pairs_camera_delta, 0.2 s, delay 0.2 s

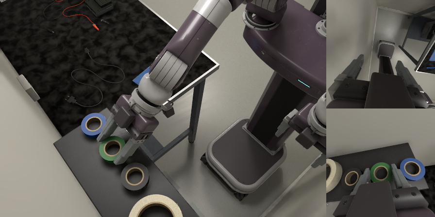R -118 91 625, -57 75 33, -63 -66 40, 61. L 327 90 649, 3 50 87, -64 -66 40, 94. Camera 606, -3 -50 -86

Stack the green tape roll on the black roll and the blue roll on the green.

R: position x=-1 y=-15 z=-26 rotation rx=-0.1 ry=-0.1 rz=+0.1 grip=-10 | L: position x=+0 y=+0 z=+0 rotation rx=-0.1 ry=+0.0 rz=+0.0
